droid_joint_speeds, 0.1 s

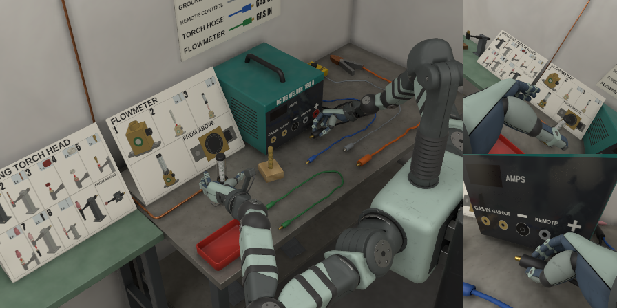R joints 115 47 -5 79 -43 -8 -7, 573 -369 38, 19 68 -71, 97 -22 5, 15, tips 13 26 104, 19 53 105, 5 54 105, -8 34 50. L joints 148 83 46 139 30 25 22, 491 200 296, 51 -83 -23, -83 -54 12, 81, tips 13 10 103, 18 -89 104, 3 -89 105, -11 -90 102. Torso joints 723. Base. Camera -298 1012 1322, 52 -56 -65, -76 -65 -6

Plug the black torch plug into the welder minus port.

[0.55, -0.07, -0.20, 0.83, 0.45, 0.73, 0.21, 1.00, 0.000, 0.014, -0.010, -0.002, -0.009, -0.004, -0.003, -0.009, -0.004, 0.000, 0.000, 0.000, -0.01, -0.01, 0.00, -0.01, -0.01, 0.00, 0.00, 0.00, 0.000, 0.000, 0.000, 0.000, 0.000, 0.000, 0.000, 0.000, 0.000, 0.000, 0.000, 0.000, 0.000, 0.000, 0.000, 0.00]
